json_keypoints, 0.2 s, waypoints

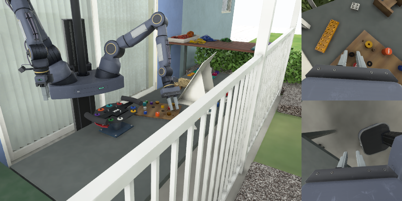R 321 -261 159, 0 0 -100, -96 28 0, 27. L 495 394 27, 57 -5 -82, -9 -100 0, 26. Base. Camera 1524 -305 597, -81 43 -39, 47 88 0
{"right": {"points": [321.4, -261.0, 278.6, 343.6, -267.4, 158.6, 298.8, -254.3, 158.7]}, "left": {"points": [427.3, 400.4, 125.3, 493.3, 371.1, 26.7, 497.7, 417.3, 26.8]}, "base": [0.0, 0.0, 0.000]}

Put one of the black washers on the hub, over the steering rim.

{"right": {"points": [321.4, -260.9, 278.6, 343.6, -267.3, 158.6, 298.7, -254.2, 158.7]}, "left": {"points": [426.7, 400.4, 121.9, 492.6, 371.0, 23.3, 497.0, 417.2, 23.4]}}
